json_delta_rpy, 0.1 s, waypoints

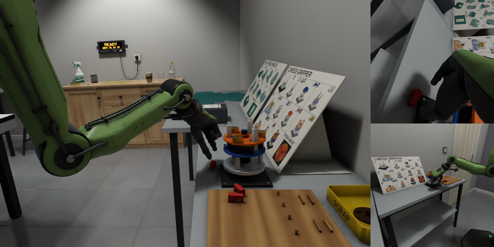R 532 -130 58, 20 -31 -93, 84 55 -1, 29, tips 15 16 125, 15 77 126, 6 44 74, -10 41 66. Base. Camera 53 -676 352, 56 78 -27, 80 -59 -5

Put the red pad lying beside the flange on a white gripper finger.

{"arm": {"position": {"x": -0.9, "y": 0.2, "z": -15.0}, "rotation": {"roll": 0.2, "pitch": -0.2, "yaw": 0.1}, "grip": 0.31, "thumb": {"thumb_x": 0.0, "thumb_y": -0.5, "thumb_z": -0.2}, "index": {"index_x": 0.2, "index_y": 0.9, "index_z": -0.2}, "middle": {"middle_x": 0.0, "middle_y": 0.2, "middle_z": -0.2}, "ring": {"ring_x": 0.0, "ring_y": 0.0, "ring_z": -0.6}}}
